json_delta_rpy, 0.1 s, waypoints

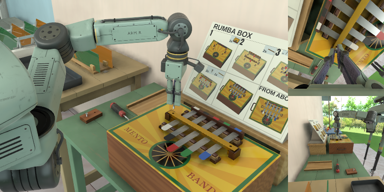R 729 55 244, 0 1 -100, -87 -50 0, 7. Base. Camera 105 -510 737, 57 66 -50, 75 -66 0

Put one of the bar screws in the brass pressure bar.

{"arm": {"position": {"x": 0.2, "y": 0.7, "z": -7.2}, "rotation": {"roll": -0.3, "pitch": -0.1, "yaw": -0.1}, "grip": 0.00}}
